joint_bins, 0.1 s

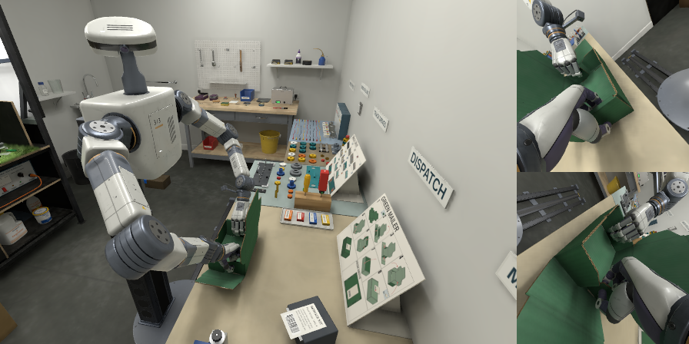R joints 66 43 -130 106 -24 -19 53, 392 -116 33, 41 0 -91, 0 100 0, 0, tips 17 36 106, 19 50 108, 6 46 61, -10 44 55, -22 42 51. L joints 34 47 -82 100 80 -33 -57, 352 97 27, 5 -8 -100, 4 100 -8, 21, tips 15 -31 123, 21 -67 125, 4 -68 124, -13 -66 121, -28 -69 109. Torso joints 882. Base. Camera 592 -765 812, -15 87 -47, 98 17 1

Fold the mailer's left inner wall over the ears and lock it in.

128 128 128 128 128 128 128 0 128 128 128 128 128 128 128 128 128 128 128 128 128 128 128 126 129 130 127 137 129 118 14 128 128 128 128 129 127 128 128 128 128 128 128 128 128 128 128 128 128 128
